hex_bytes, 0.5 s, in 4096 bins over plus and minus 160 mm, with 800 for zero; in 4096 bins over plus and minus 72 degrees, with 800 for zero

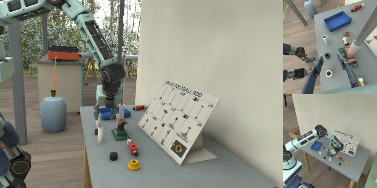R -150 340 939, -19 80 57, 95 0 32, 56. Base. Camera 453, 2 23 97, 100 -7 0

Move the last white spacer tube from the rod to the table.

880B8F4EA800800800986800800800
